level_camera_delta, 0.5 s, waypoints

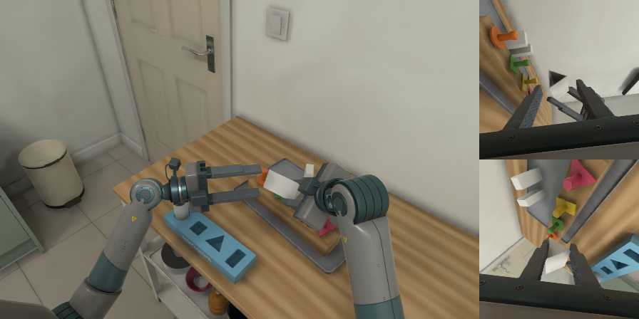R 134 547 517, -24 68 69, -53 50 -68, 42. L 44 532 543, 99 0 17, 0 -100 0, 70. Camera 719, 1 65 76, 100 -1 0

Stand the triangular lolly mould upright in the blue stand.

R504500497501501501491 L558499510
